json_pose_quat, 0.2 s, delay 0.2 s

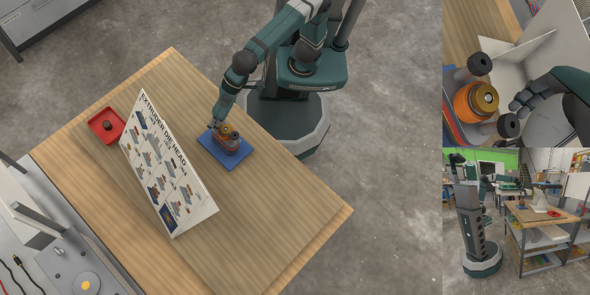R 468 -367 974, -10 -21 -97, 91 -43 0, 42, tips 15 17 124, 21 75 125, 5 74 125. Base. Camera 1072 -354 2137, -39 0 -92, -3 100 1
{"arm": {"position": [0.468, -0.367, 0.974], "rotation": [0.062, 0.838, 0.533, -0.098], "gripper": 0.042, "thumb": [0.015, 0.017, 0.124], "index": [0.021, 0.075, 0.125], "middle": [0.005, 0.074, 0.125]}, "base": [0.000, 0.000, 0.000]}

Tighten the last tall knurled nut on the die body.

{"arm": {"gripper": 0.030, "thumb": [0.015, 0.024, 0.124], "index": [0.021, 0.067, 0.125], "middle": [0.005, 0.068, 0.125]}, "base": [0.000, 0.000, -0.001]}
